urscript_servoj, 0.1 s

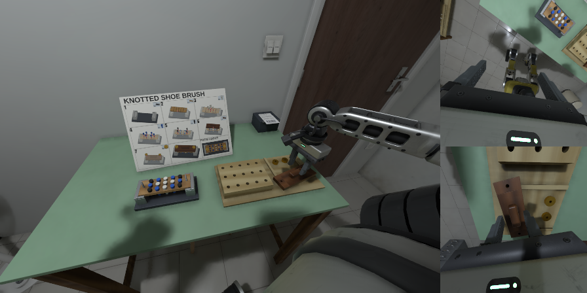R joints 115 106 -119 117 -98 88 -71, 283 -468 84, 1 0 -100, 100 -10 1, 42. L joints 153 40 -110 107 -39 100 -117, 304 156 407, 0 0 -100, 0 -100 0, 110. Torso joints 387. Base. Head -31 39. Camera 113 -44 471, 67 -40 -63, -52 -86 0
servoj([1.9995, 1.8421, -2.0837, 2.0381, -1.7174, 1.5292, -1.2454]) # right
rq_move(159) # right
servoj([2.6774, 0.7027, -1.9220, 1.8715, -0.6811, 1.7411, -2.0463]) # left
rq_move(0) # left
set_torso([0.387])
set_base([0.000, 0.000, 0.0000])
set_head([-0.5412, 0.6815])

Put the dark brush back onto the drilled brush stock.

servoj([1.9691, 1.8352, -2.1211, 2.0349, -1.7385, 1.4656, -1.2361]) # right
set_base([0.000, 0.000, -0.0001])
